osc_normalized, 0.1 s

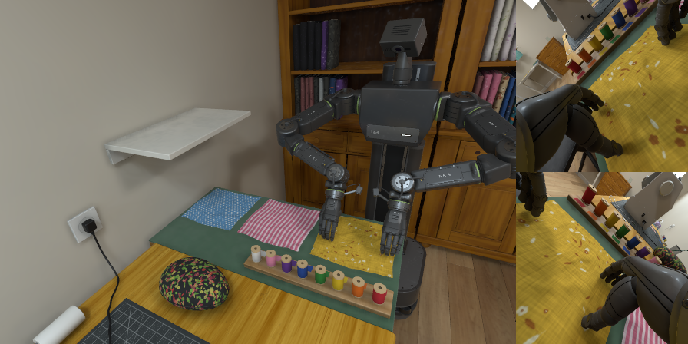R 535 -87 19, 0 0 -100, 99 11 0, 66, tips 13 0 104, 18 79 106, 4 79 105, -10 79 102, -23 80 90. L 521 85 20, 0 0 -100, -100 -2 0, 66, tips 13 0 105, 18 -79 105, 3 -79 105, -10 -79 102, -23 -80 90. Base. Camera 1309 166 673, -73 -52 -45, -54 83 -9

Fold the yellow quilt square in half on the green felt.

[0.000, 0.001, -0.009, 0.000, 0.000, 0.000, -0.65, 0.000, 0.000, 0.000, 0.000, 0.000, 0.000, 0.000, 0.000, 0.000, 0.000, 0.000, 0.000, 0.000, 0.000, 0.000, 0.000, 0.000, -0.008, 0.000, 0.000, 0.000, -0.63, 0.000, 0.000, 0.000, 0.000, 0.000, 0.000, 0.000, 0.000, 0.000, 0.000, 0.000, 0.000, 0.000, 0.000, 0.000, 0.000, 0.000, 0.000]
